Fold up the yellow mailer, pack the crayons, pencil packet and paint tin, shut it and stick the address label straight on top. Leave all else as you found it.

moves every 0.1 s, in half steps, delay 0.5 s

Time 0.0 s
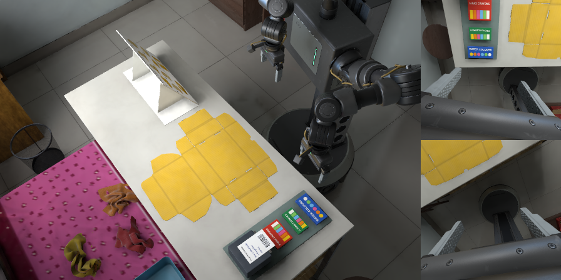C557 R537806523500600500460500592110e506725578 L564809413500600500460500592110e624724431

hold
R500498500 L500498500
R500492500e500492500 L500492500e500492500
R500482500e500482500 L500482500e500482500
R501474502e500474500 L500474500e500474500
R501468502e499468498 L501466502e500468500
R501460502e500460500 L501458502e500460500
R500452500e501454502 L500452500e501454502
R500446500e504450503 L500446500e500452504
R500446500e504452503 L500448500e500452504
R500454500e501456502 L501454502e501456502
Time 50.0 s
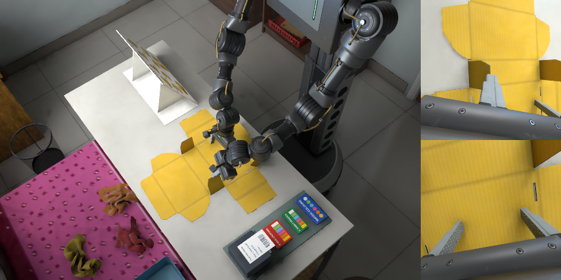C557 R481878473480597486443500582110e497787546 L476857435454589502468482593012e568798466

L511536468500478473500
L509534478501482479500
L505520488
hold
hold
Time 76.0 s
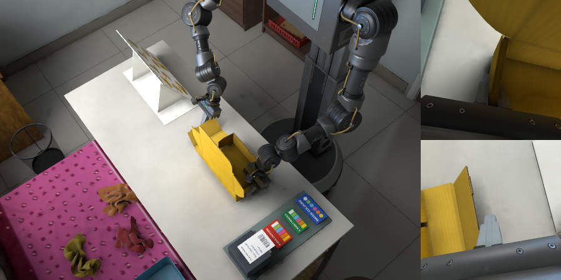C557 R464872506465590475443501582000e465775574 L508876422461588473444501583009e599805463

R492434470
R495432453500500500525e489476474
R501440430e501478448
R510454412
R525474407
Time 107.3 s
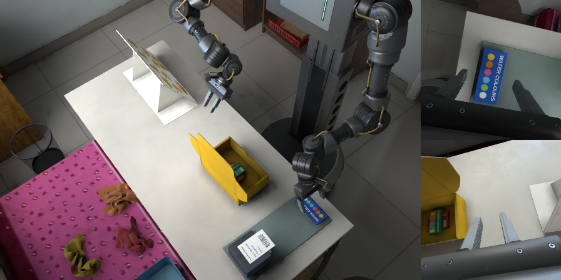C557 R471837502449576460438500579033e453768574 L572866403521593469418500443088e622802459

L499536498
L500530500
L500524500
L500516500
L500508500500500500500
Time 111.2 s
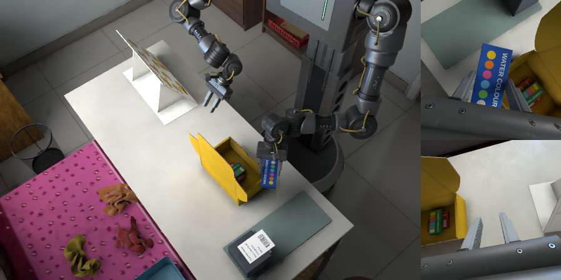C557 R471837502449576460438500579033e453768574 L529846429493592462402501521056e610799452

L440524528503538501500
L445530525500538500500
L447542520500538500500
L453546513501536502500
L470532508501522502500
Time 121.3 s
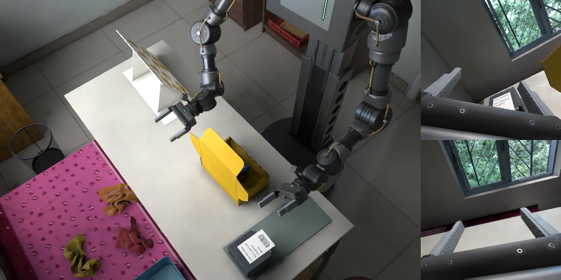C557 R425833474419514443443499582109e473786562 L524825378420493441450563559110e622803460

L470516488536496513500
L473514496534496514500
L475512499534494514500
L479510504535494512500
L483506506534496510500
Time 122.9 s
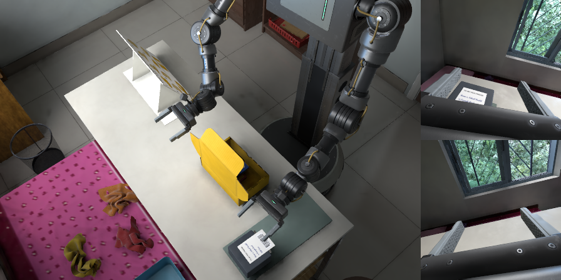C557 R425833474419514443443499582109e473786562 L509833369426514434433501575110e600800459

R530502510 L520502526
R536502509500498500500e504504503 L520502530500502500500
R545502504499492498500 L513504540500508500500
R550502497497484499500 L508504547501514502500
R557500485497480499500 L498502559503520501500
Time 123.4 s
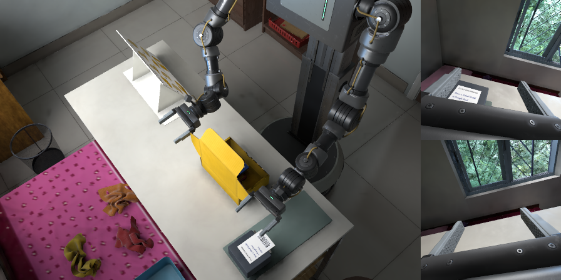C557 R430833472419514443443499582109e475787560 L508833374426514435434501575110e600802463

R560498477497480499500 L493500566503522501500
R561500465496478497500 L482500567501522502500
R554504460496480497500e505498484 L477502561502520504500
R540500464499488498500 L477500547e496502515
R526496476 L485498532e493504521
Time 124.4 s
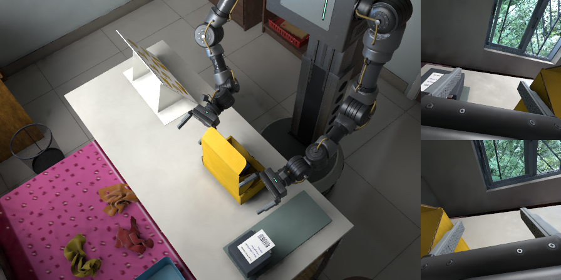C557 R452834467433514427426502567109e476788562 L508834397413514453452498588109e613805471

R553528525505498493500e531528536 L534528541505502493500
R553538525510496493500e534530537 L533540544506502490500
R551546521510496493500e537528533 L530548541506502490500
R548556516512496492500e541528529 L526558538505504488500
R545564513512496492500 L522566536505504488500
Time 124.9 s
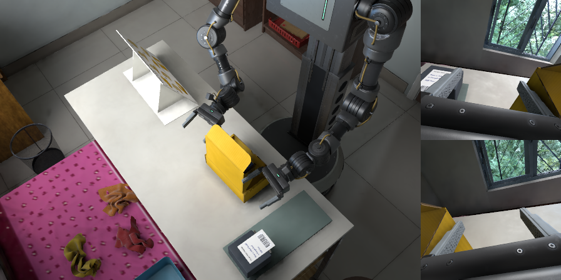C557 R459834470433513427426503568107e480791564 L513834402413513452452498587108e618807477

R541572511513496491500 L519574533506502486500
R534568505512498492500 L513570530507500487500
R525552501508498494500 L504554525
R518530496 L496532520
R504490489502498499500 L487492506499502498500
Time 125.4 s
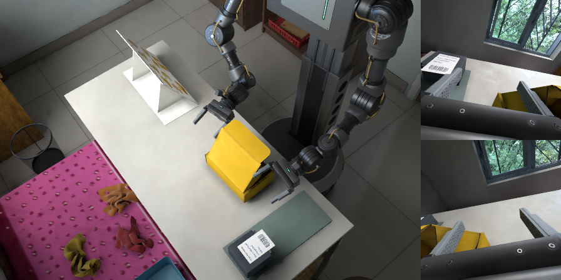C557 R468841478434518427427506568107e487797572 L523841409413518453452496588108e625807482

R489458492499498503500 L485460492498502501500
R473454518e454480523 L505456470
R465476547499498498460e453480548 L533472459499502503460
R469492545501490488460e442472563 L538468472498506501460
R482500522504482476460 L520454504497510499460
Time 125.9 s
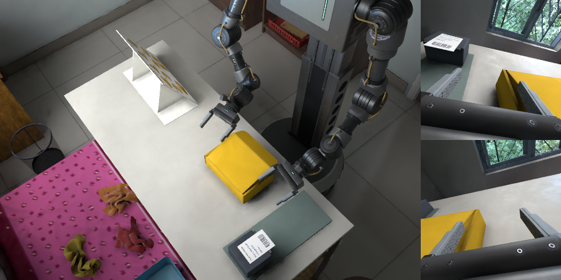C557 R473854482435525428427505568107e494801574 L528854413415525454451495587108e627808484

R487500506504478469460 L504444522496512497460
R486502503504478467460 L496444529498514496460
R485502501504478467460 L490450534498514496460
R483500497504480464460 L487452540499514494460
R483498493505482462460 L487458545498514492460
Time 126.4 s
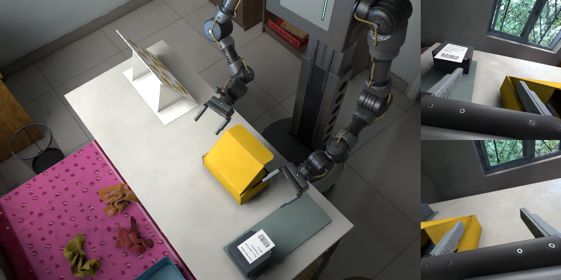C557 R467847488440528425423508564094e480794585 L532845407413524457455496589090e634806480

R480496487505484462468 L483460547498514492471
R479496481508486462500 L481464547500512491500
R479494472510486462500e453448479 L479464548500512491500
R481492462511488463500e458452461 L479468551502510490500
R484490450513488464500 L477474552502510490500
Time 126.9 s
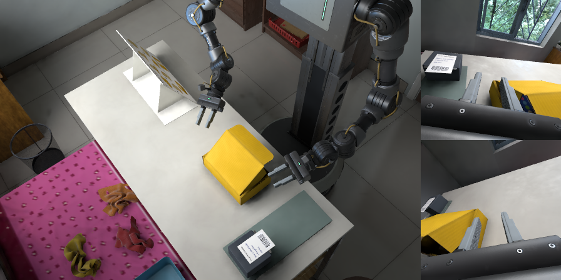C557 R464848488463544418418527551032e466783592 L530833415410526465464499593029e640805480

R490490436518490464500 L475478553502508490500
R496488421521490467500 L476480555502508490500
R507490411528492470500 L477486556502508490500
R518490402531492473500 L477490556503506487500
R533492401534494479500 L475498557504506487500
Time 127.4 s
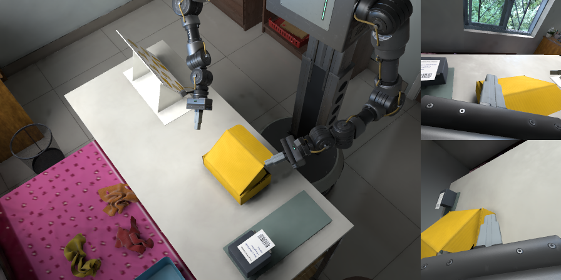C557 R459846481492558419427552544000e452769586 L525822429409535476475502597000e640805480

R548496404536494482500e544462337 L475504557504506487500
R567502415538496486500e564462338 L476512555504506487500
R574504429537498488500 L478514554504506487500
R552504461524500495500 L486510534
R521500487
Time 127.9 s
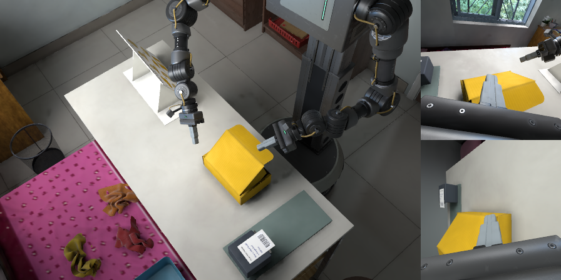C557 R460844459516573434439560552000e453761555 L518818443412544482481502598000e635806482

L500500504
R497500504500500500500
hold
hold
hold
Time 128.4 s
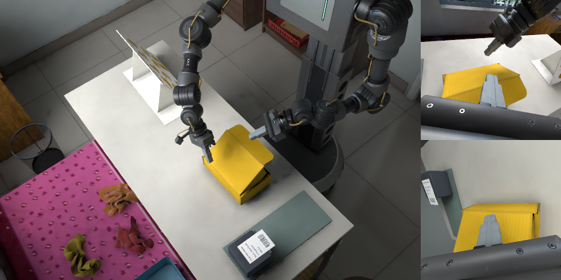C557 R475844442525586456443550565000e468755527 L513821454416553487485500599000e629807486

hold
L500500500
L500500500
hold
hold
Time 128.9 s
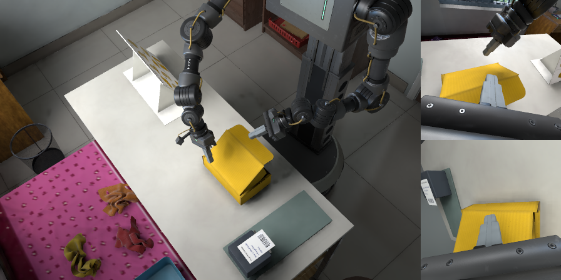C557 R474844442525586456443550565000e468755527 L513821455416553487485500599000e629807486

R510502506 L516518510501500502500
R518504513 L530536521500500504500
R522504518 L538544528499500507500
R523504515 L536544527499500507500
R535518503 L519550515
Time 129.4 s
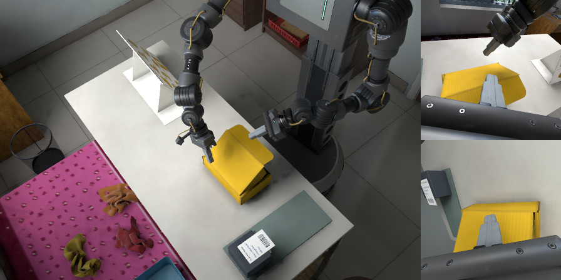C557 R474844442525586456443550565000e468755527 L513821454416553487485500599000e630807486

R544534489 L503558501499500503500
R538536490 L495558494498500510500
R521528501 L496554496497502517500
R510514506 L499544498498500519500
R504506504 L497536499497500517500
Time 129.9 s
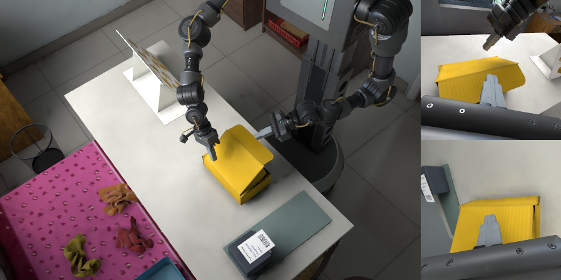C557 R479845445524586456443550565000e466758531 L521830460414549488486500599000e639806495

R501504502 L490532494496500520500
L482530487496500524500
L477526480497500526500
L473524478496500524500
R501502502 L470520477498500519500
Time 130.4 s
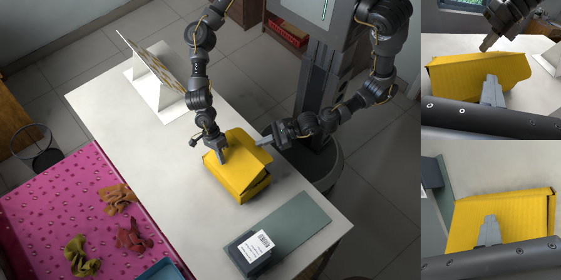C557 R486852445525586456443549565000e470762530 L520843459409539487486500599000e639806496

R504504503 L471518479498500514500
R504508504 L479514484
R506510504 L487514491
R509514504501500497500 L492514497
R509516504 L496514500
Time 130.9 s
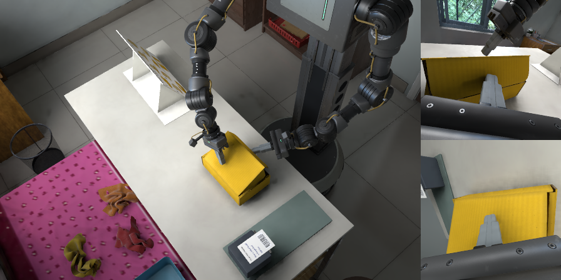C557 R486852444524586456443549565000e470762530 L515851455403519486486500599000e631807490

R509516504 L499512503
R509518504 L505506506
R509520504 L521498519
R509524504 L538488530
R506526504 L550474538
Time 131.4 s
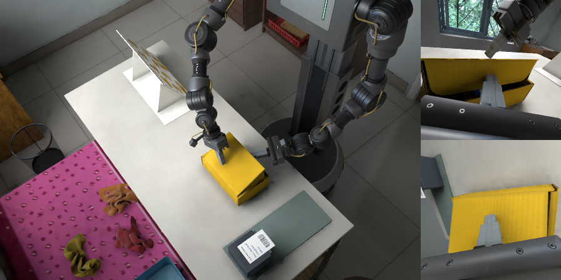C557 R486854445524586455443550565000e471763530 L513855453402514486486500599000e626808487

R503520501 L556460541e567488554
R503516501 L547444537e564486553
R502512499 L533440526e551486539
L518460513e532490520
L504484504
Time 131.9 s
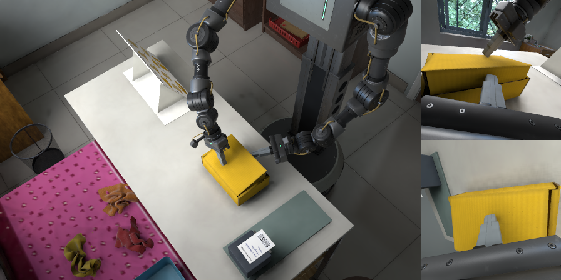C557 R487857446525586456443550565000e473765530 L519855457402514486486500599000e634807493

hold
hold
hold
hold
hold
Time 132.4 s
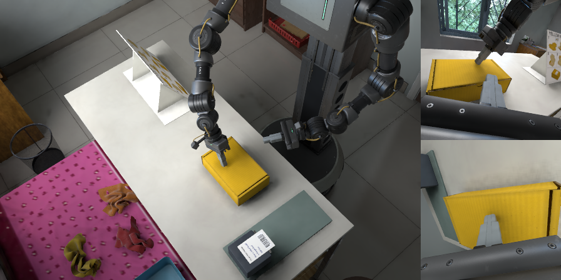C557 R487859446525586456443550565000e474766529 L528843465402514486486500599000e645804501

L497502499
hold
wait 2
R502502499 L509498473486502498528
R502496499 L518494446470504495500
R502492499 L522492428463504494500
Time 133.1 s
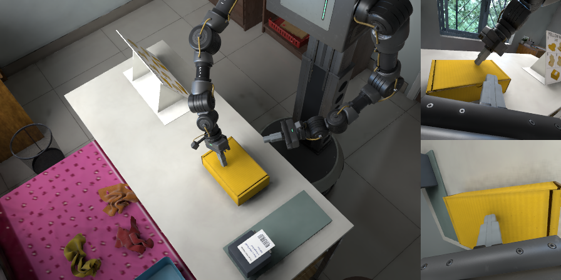C557 R487859446525586456443550566000e474766529 L527843465402514486486500599000e645804501

R502488499 L522492428465504493500
R500480500 L521490427465504493500
R498474501e480482505 L522488424462504492500
R496472502 L521488422462504492500
R498470501 L521488418463504494500
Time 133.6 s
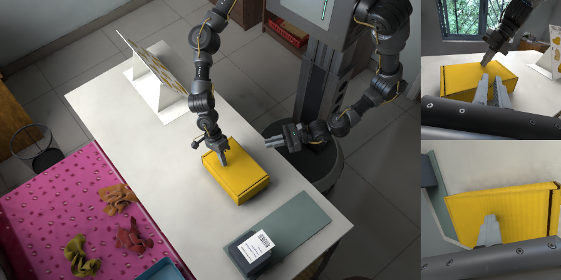C557 R487858446525586456443550566000e473765529 L530842456402515486489517598026e647804494

R499468503499500498500 L522488415465504493500
R495470507497500495500 L521486411465504493500
R490468512496500493500 L520486410462504492500
R489468514496498491500 L518486406462504492500
R490468516495498489500 L517486404463504494500
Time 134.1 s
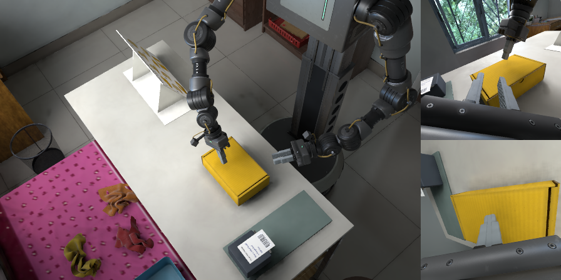C557 R487852446525586456443550566000e469762531 L536839436403517484494548587028e652801479

R487470515495498489500 L515488401465504493500
R486470516496500491500 L512490398464504491500
R485470514496500491500 L507490398464504491500
R482472513493500490500 L502492396462502492500
R482472509493500490500 L495494400463502494500
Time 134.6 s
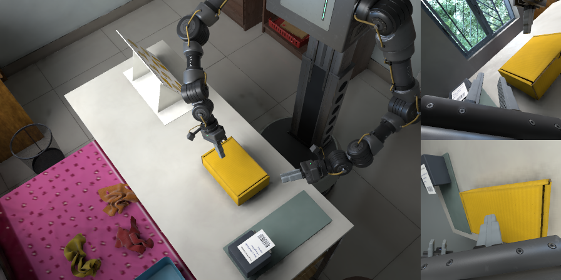C557 R485844449531583453446555564000e462759537 L541836412403518482502574567028e654796461

R479474504493502490500 L487500406464502491500
R477476498494502492500 L478506417464502491500
R478478496494502492500e490488512 L473512437464502491500
R477478494492504493500e489490510 L471514456465502493500
R486486498495502494500 L480508479477500494500
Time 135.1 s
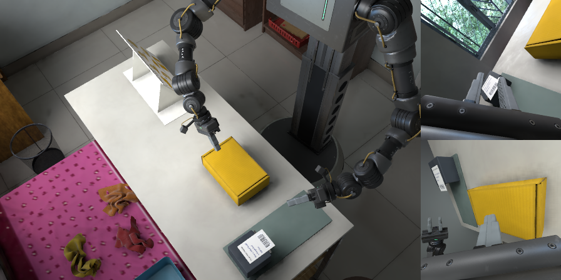C557 R481836452537578449451563561000e456758545 L543834386404519479509591540028e648790443

R496494500
hold
hold
L502502499
hold
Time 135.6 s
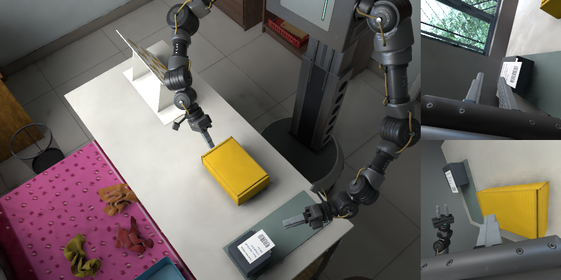C557 R476831451541572444457569558000e454756547 L537836371405519476517598512028e635786433

L498500501
hold
hold
L501498502
hold
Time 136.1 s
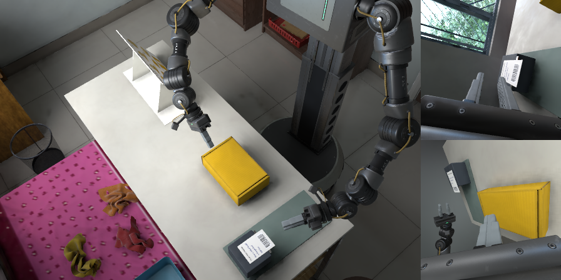C557 R476831451541572444457570558000e454756547 L537836371405519475517598511028e635786433

hold
R501498502
hold
hold
R500506500 L501504502
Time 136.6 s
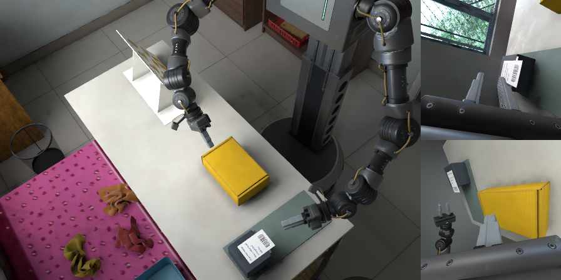C557 R476831451542572444457570558000e454756547 L537836371405520475517598511028e635786433

R500518500e500518500 L500518500e498518501
R500534500e498536501 L498534501e497536499
R500548500e500548500 L500548500e497546499
R499552498e504548498 L500552500e493544499
R500550500e502546499 L500550500e493542499
R501542502e498542501 L500542500e497542499
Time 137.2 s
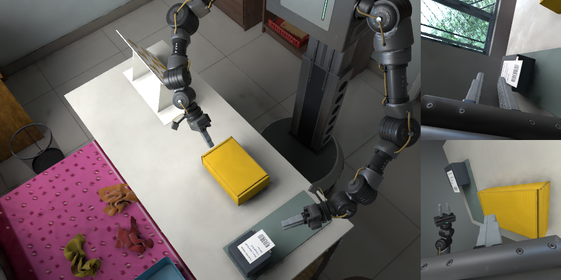C557 R476831451541572444457570558000e454757547 L537837371405519475517598511028e635787433

R499530503e496536504 L502530499e506540499
R498516501e493522504 Le509528500
L500502500
L501500502
hold
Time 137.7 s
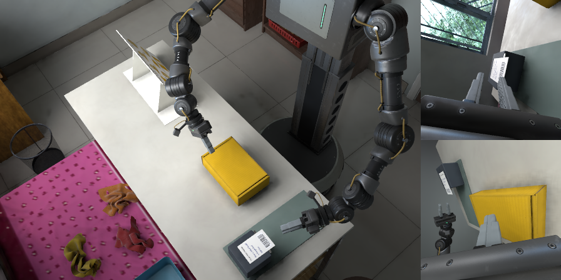C557 R476843451542572444457570558000e454769547 L537849371405519475517598511028e634799433

hold
hold
L470518493503502501500
L442532487
L432532485
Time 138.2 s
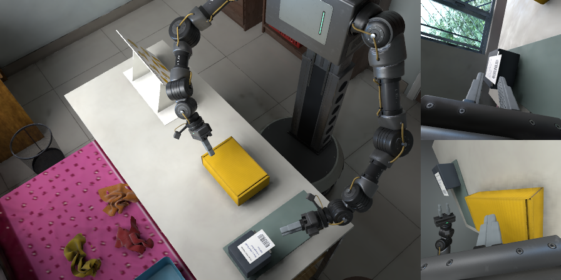C557 R476846451541572444457570558000e454771547 L537852371405520475517598511028e635802433

L440522488
L460510491
L480504496
hold
hold
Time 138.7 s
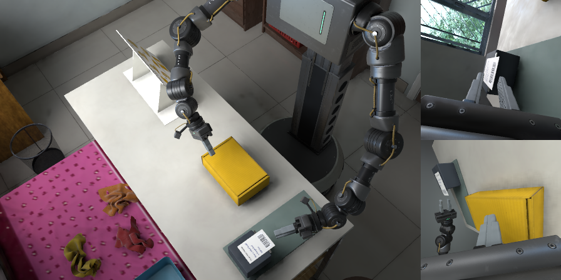C557 R476846451541572444457569558000e454771547 L530856369405519477516598512028e626802431

L499500498
R500500500 L499500498500500500472
hold
hold
hold
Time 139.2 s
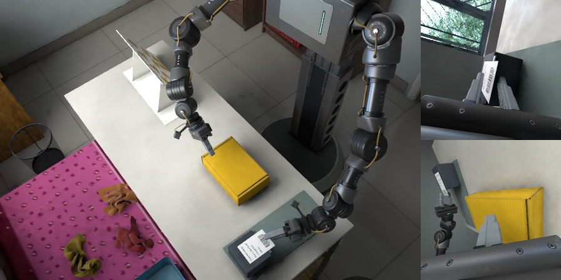C557 R476846451541572444457570558000e454771547 L523858368405519476517598512028e612800429

hold
hold
hold
hold
hold
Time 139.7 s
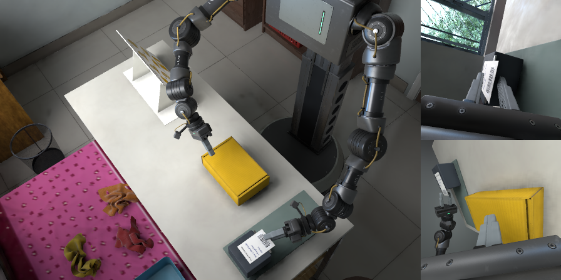C557 R476846451542572444457570558000e454771547 L523858367405519476517598512028e611800429

L501506502
hold
hold
L501502502506500490500
L500496500510500484500
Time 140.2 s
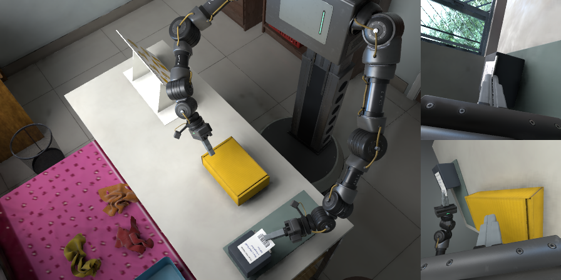C557 R476846451541572444457570558000e454771547 L523857367405519476516598512000e611799428

L500490500513500480500
L499484498514500479500
L496478497514500479500
L494472496513500480500
L494470496513502480500
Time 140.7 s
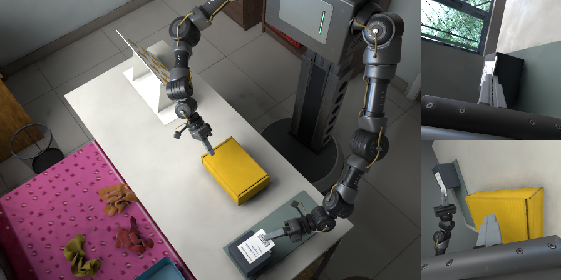C557 R476846451542572444457570558000e454771547 L523857367405522477520597514000e613800428

L493470495515502481500
L490470494515500481500
L487466493513500480500
L487462491511500481500
L486458489511500481500
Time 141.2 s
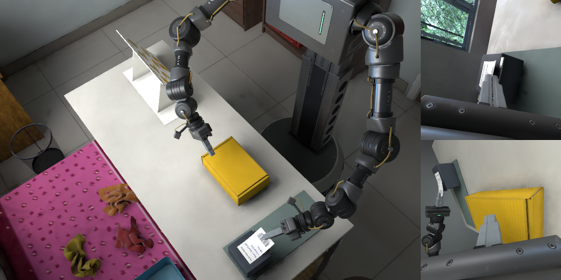C557 R476846451542572444457570558000e454771547 L522852367412543481538589526000e620795424

L484454490512502483500
L484448490512502483500
L488442495513500482500
L494440496513500480500
L496458497507500487500
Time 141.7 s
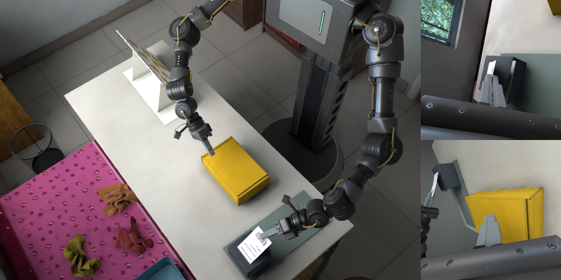C557 R476846451542572444457570558000e454771547 L519843365420559487552578536000e617787416

L499482498
hold
hold
hold
L484500544503504505500
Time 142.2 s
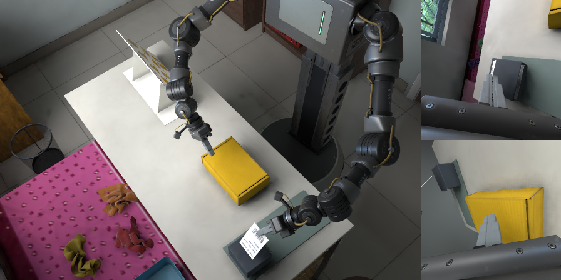C557 R476846451542572444457570558000e454771547 L516829362430571493562566543000e609775409

L471500584503506510500
L466502606499506512500
L470498605497504513500
L473496607496502513500
L476494604494498514500
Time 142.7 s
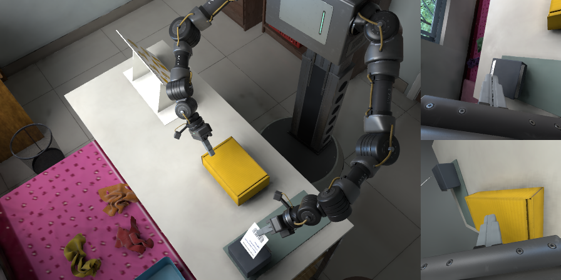C557 R476846451542572444457570558000e454771547 L516829363430571494562566543000e609775409

L480494602490496512500
L483494605490494512500
L486494606489494510500e521556559
L488494605489494510500
L488496602491494509500
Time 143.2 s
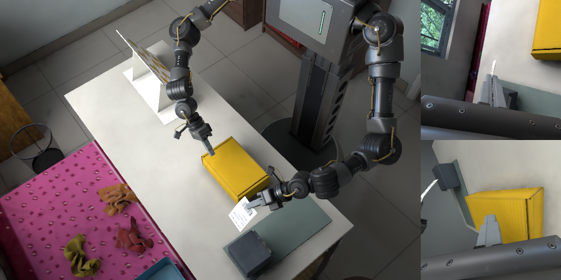C557 R476846451542572444457570558000e454771547 L508829389423563495557572539000e617788417

L490502606492494506500
L490506606494496505500
L489512604496498504500
L488526600
L489536590499500503500
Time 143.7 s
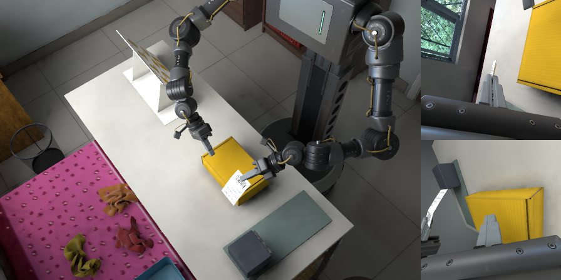C557 R476846451542572444457570558000e454771547 L503827418418555484547581535000e623804434

L493528557
hold
hold
hold
hold
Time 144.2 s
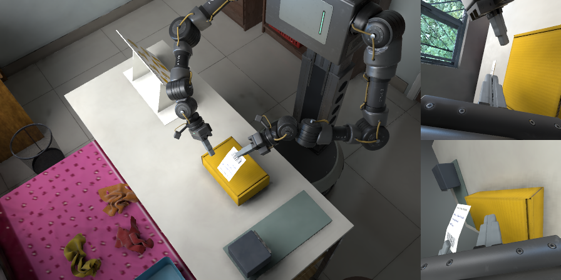C557 R476846451542572444457570558000e454771547 L500832444416551481544584533000e622815453

hold
hold
hold
L501500497
hold
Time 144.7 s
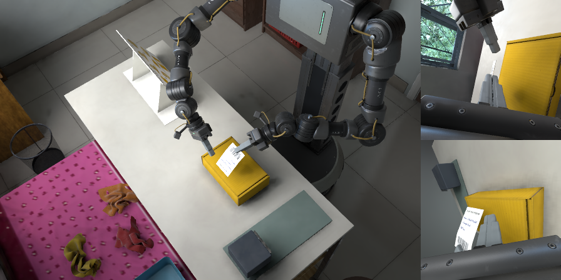C557 R476846451542572444457570558000e454771547 L499834447416551481544584533000e622816455

hold
hold
L501526502498500501500
L502550504497500504500
L509558509494500510500
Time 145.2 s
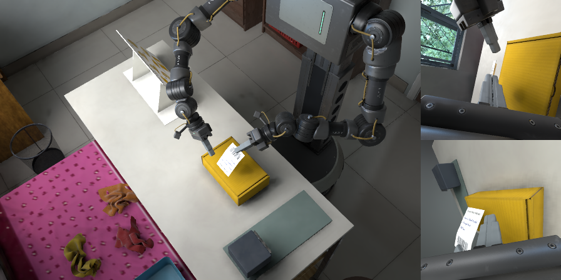C557 R476846451542572444457570558000e454771547 L500833447416551481544584533000e623816455

L518548513488500517500
L523540515486500521500
L521538516486500521500
L518536513487500518500
R500502500 L516534510487500515500
